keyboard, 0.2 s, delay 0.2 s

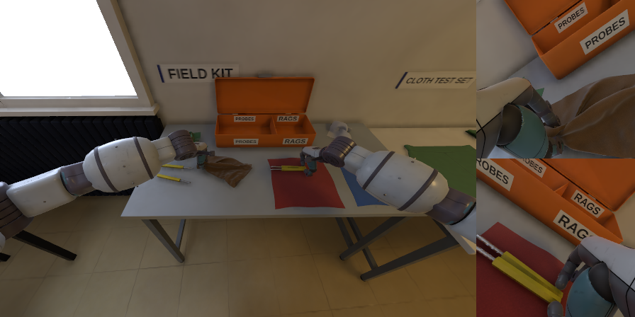R 322 620 548, 0 100 1, -4 -1 100, 11, tips 25 36 133, 26 78 135, 8 56 78. L -168 599 551, 0 100 -1, 0 -1 -100, 0, tips 22 -52 152, 31 -71 154, 6 -66 152. Base. Head 0 45. Camera 1447, 0 71 71, 100 0 0

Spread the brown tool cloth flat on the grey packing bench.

R> x11 thumb 0 -1 1 index -1 2 2
